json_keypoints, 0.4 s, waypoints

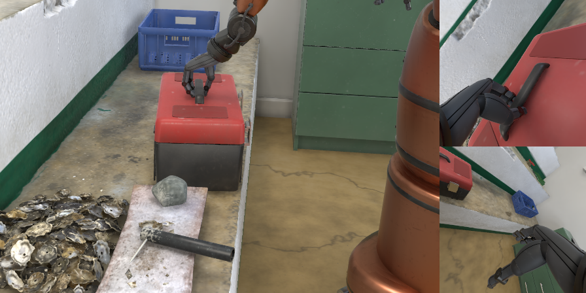R 399 -162 395, 0 0 -100, 100 0 0, 81, tips 13 -10 103, 18 89 104, 3 90 105, -11 90 102. L 575 360 194, 5 -4 -100, -81 -59 -2, 12, tips 17 -25 104, 16 -51 106, 3 -47 105, -10 -47 102. Camera -572 1277 667, 70 -60 -39, -64 -76 3
{"right": {"points": [399.3, -161.7, 514.8, 348.8, -161.8, 394.8, 449.4, -161.9, 394.7], "thumb": [12.5, -10.3, 103.3], "index": [17.7, 89.0, 104.3], "middle": [3.3, 89.6, 105.3], "ring": [-10.6, 89.9, 102.2]}, "left": {"points": [569.3, 365.2, 313.9, 562.3, 350.9, 193.9, 588.0, 369.5, 194.4], "thumb": [16.7, -24.8, 104.3], "index": [15.8, -50.8, 105.8], "middle": [2.8, -47.3, 104.7], "ring": [-10.0, -46.8, 101.6]}}

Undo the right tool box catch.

{"right": {"points": [399.0, -161.8, 514.9, 348.7, -161.9, 394.9, 449.3, -161.9, 394.9]}, "left": {"points": [568.2, 364.2, 312.1, 565.7, 353.5, 192.2, 582.0, 365.2, 192.5], "thumb": [14.7, -47.9, 95.2], "index": [16.8, -32.9, 98.8], "middle": [3.8, -40.8, 101.4], "ring": [-10.1, -44.3, 100.3]}}
